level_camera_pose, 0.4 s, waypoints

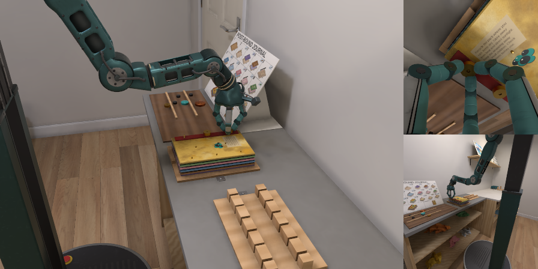R 85 555 1025, 0 100 0, -90 0 -43, 16, tips 0 -21 151, 13 7 150, -12 7 151. Base. Camera 630, 0 49 87, 100 0 0
R521639506500600500410500457016t500500500i500500500m500500500 B500500500

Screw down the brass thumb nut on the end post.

R521639506500600501410500457017t500527484i470481475m531480472
